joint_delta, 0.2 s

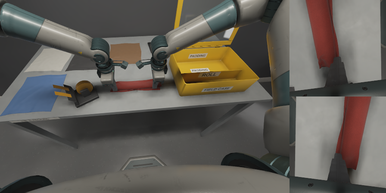R joints 111 25 -123 117 -92 60 0, 546 -107 882, 13 -1 -99, 99 -1 13, 0. L joints 112 26 -126 118 -91 58 -3, 550 122 883, 13 0 -99, -99 0 -13, 0. Torso joints 664. Base. Head -6 54. Camera 128 -7 1379, 58 -6 -82, -10 -100 0

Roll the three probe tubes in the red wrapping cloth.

R484497493498475492513500 L484496492500470491518500 B500500500
